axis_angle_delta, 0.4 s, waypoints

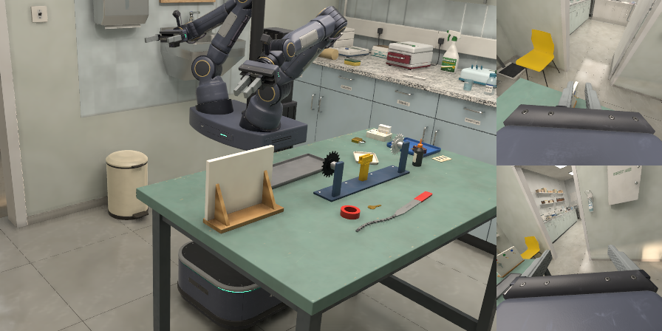R 252 -283 361, 96 27 -7, 26 -96 -12, 110. L 517 524 350, 88 23 -42, 26 -97 1, 22. Base. Camera 1532 1624 712, -65 -67 -36, -74 68 6

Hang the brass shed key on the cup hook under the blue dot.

right position: -0.1 0.1 0.0; rotation: 0.29 -0.56 -0.77 0.1
left position: -10.3 9.5 -5.4; rotation: -0.12 0.73 -0.68 6.7
base: 0.0 0.0 0.0
